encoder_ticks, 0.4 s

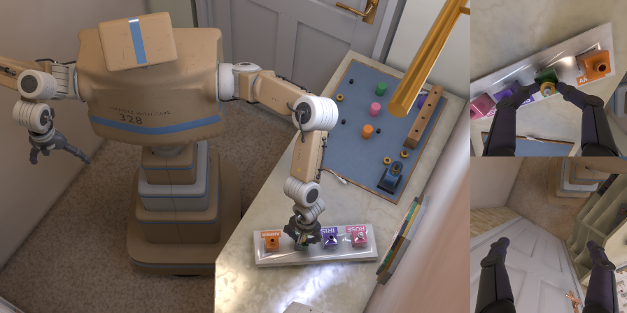R joints 159 28 -111 111 -84 59 75, 282 -226 1210, 0 0 -100, 0 100 0, 126, tips 0 -74 146, 0 74 147. L joints -49 141 15 94 -41 27 -150, 404 451 933, 0 0 -100, -28 -96 0, 25, tips 0 20 146, 0 -21 146. Torso joints 507. Base. Camera 1000 289 2571, -47 -2 -88, -1 100 -2
3851,2364,781,3316,1094,2716,2902,126,0,-74,146,0,74,147,1492,3654,2215,3112,1582,2358,341,25,0,20,146,0,-21,146,507,0,0,2048

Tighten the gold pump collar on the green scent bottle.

3851,2364,781,3316,1094,2716,2902,126,0,-74,146,0,74,147,1467,3612,2296,3097,1497,2337,817,31,0,23,145,0,-23,146,507,0,0,2048
